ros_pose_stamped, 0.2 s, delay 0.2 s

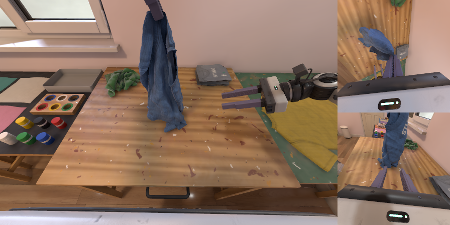R 490 -216 965, 22 86 -46, 97 -24 2, 48. L 536 36 1230, 44 -31 -85, 90 6 44, 3. Base. Camera 146 1 1306, 63 1 -77, 1 -100 0
right_pose: {position: {x: 0.4899, y: -0.2161, z: 0.9647}, orientation: {x: -0.669, y: -0.530, z: -0.416, w: 0.315}}
right_gripper: {position: 0.0483}
left_pose: {position: {x: 0.5362, y: 0.0355, z: 1.2298}, orientation: {x: 0.683, y: 0.675, z: 0.050, w: 0.273}}
left_gripper: {position: 0.0026}
base: {forward: 0.0000, left: 0.0000, turn_left: 0.000}

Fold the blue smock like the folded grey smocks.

right_pose: {position: {x: 0.4958, y: -0.1852, z: 0.9664}, orientation: {x: -0.717, y: -0.432, z: -0.475, w: 0.272}}
right_gripper: {position: 0.0436}
left_pose: {position: {x: 0.5650, y: 0.0328, z: 1.2322}, orientation: {x: 0.657, y: 0.697, z: 0.069, w: 0.279}}
left_gripper: {position: 0.0049}
base: {forward: 0.0001, left: -0.0001, turn_left: 0.000}
